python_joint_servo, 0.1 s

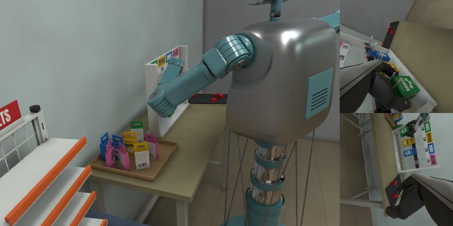R joints 39 101 -81 121 -37 -6 71, 358 -438 152, 44 -28 -85, 59 80 4, 24, tips 15 20 124, 15 74 126, 6 43 74. L joints 46 33 -51 109 38 -81 -10, 486 151 172, 18 35 -92, -54 82 21, 69, tips 15 -5 125, 24 -89 125, 7 -89 125. Torso joints 375. Base. Camera -557 990 703, 71 -57 -40, -64 -77 -4
right.servo_j([0.684, 1.760, -1.415, 2.104, -0.653, -0.110, 1.235])
right.gripper.move(0.024)
right.move_thumb(0.015, 0.020, 0.124)
right.move_index(0.015, 0.074, 0.126)
right.move_middle(0.006, 0.043, 0.074)
left.servo_j([0.809, 0.579, -0.889, 1.905, 0.670, -1.416, -0.176])
left.gripper.move(0.069)
left.move_thumb(0.015, -0.005, 0.125)
left.move_index(0.024, -0.089, 0.125)
left.move_middle(0.007, -0.089, 0.125)
torso.move(0.375)
base.move(0.000, 0.000, 0.000)

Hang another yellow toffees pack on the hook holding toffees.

right.servo_j([0.687, 1.761, -1.418, 2.104, -0.655, -0.110, 1.237])
right.move_thumb(0.016, 0.019, 0.124)
left.servo_j([0.798, 0.578, -0.896, 1.945, 0.654, -1.438, -0.148])
left.gripper.move(0.070)
left.move_thumb(0.016, -0.004, 0.125)
left.move_index(0.024, -0.090, 0.125)
